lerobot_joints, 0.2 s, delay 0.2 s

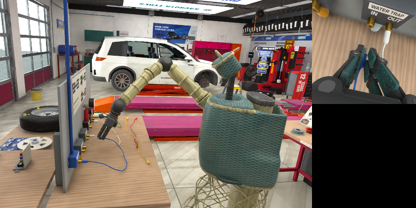R joints 131 10 40 99 105 35 62, 838 46 123, 45 12 -89, 25 -97 -1, 12. Torso joints 516. Base. Camera 359 1366 725, 10 -96 -26, -99 -11 6
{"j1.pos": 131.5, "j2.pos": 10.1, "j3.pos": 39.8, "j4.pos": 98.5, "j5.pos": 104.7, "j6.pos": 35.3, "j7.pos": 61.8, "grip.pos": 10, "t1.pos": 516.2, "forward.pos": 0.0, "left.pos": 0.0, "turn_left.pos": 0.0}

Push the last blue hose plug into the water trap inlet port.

{"j1.pos": 128.3, "j2.pos": 9.8, "j3.pos": 41.7, "j4.pos": 92.9, "j5.pos": 107.2, "j6.pos": 37.1, "j7.pos": 55.5, "grip.pos": 0, "t1.pos": 516.1, "forward.pos": 0.0, "left.pos": 0.0, "turn_left.pos": 0.0}
